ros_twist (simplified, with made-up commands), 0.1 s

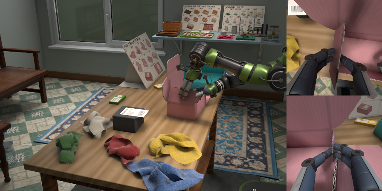R 525 -145 823, 90 -14 -42, -16 -99 -1, 0, tips 0 -9 144, 12 5 146, -12 4 144. L 544 54 902, 36 9 -93, -15 -98 -15, 0, tips 0 10 145, 12 -6 146, -12 -8 147. Base. Camera 409 1473 1466, 21 -91 -37, -98 -22 -2

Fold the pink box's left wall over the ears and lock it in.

right_twist: {linear: {x: 0.000, y: 0.000, z: 0.000}, angular: {x: 0.00, y: 0.00, z: 0.00}}
right_gripper: {position: 0.000}
right_thumb: {thumb_x: 0.000, thumb_y: 0.000, thumb_z: 0.000}
right_index: {index_x: 0.000, index_y: 0.000, index_z: 0.000}
right_middle: {middle_x: 0.000, middle_y: 0.000, middle_z: 0.000}
left_twist: {linear: {x: 0.007, y: 0.014, z: 0.003}, angular: {x: -0.22, y: 0.08, z: -0.06}}
left_gripper: {position: 0.003}
left_thumb: {thumb_x: 0.000, thumb_y: 0.011, thumb_z: -0.006}
left_index: {index_x: 0.000, index_y: -0.017, index_z: 0.003}
left_middle: {middle_x: 0.000, middle_y: -0.017, middle_z: 0.003}
cmd_vel: {linear: {x: 0.000, y: 0.000}, angular: {z: 0.00}}
